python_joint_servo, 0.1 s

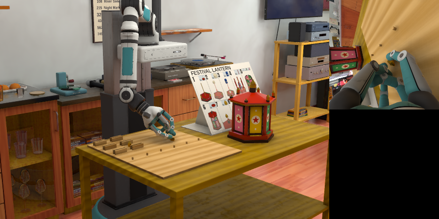R joints 48 66 100 93 51 53, 552 -260 43, 71 38 -60, -70 29 -65, 24, tips 0 18 120, 21 -7 146, -14 -15 92, -13 18 146, 0 1 134. Torso joints 826. Base. Camera 1928 -1527 605, -73 65 -24, 67 75 0
arm.servo_j([0.846, 1.160, 1.745, 1.625, 0.896, 0.924])
arm.gripper.move(0.024)
arm.move_thumb(0.000, 0.018, 0.120)
arm.move_index(0.021, -0.007, 0.146)
arm.move_middle(-0.014, -0.015, 0.092)
arm.move_ring(-0.013, 0.018, 0.146)
arm.move_little(0.000, 0.001, 0.134)
torso.move(0.826)
base.move(0.000, 0.000, 0.000)

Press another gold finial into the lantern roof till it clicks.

arm.servo_j([0.834, 1.138, 1.758, 1.618, 0.853, 0.938])
arm.gripper.move(0.029)
arm.move_thumb(0.000, 0.025, 0.111)
arm.move_index(0.020, -0.007, 0.147)
arm.move_middle(-0.012, -0.017, 0.093)
arm.move_little(0.004, 0.001, 0.131)
